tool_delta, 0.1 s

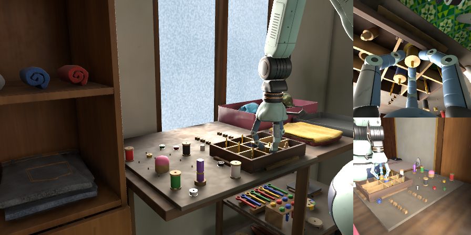R 295 303 871, 0 100 1, -84 0 -55, 30, tips 0 -23 146, 20 12 146, -20 11 146. Base. Camera 366, 0 23 97, 100 2 0

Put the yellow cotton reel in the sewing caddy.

R500500489500500499503t500500500i501501500m498501500
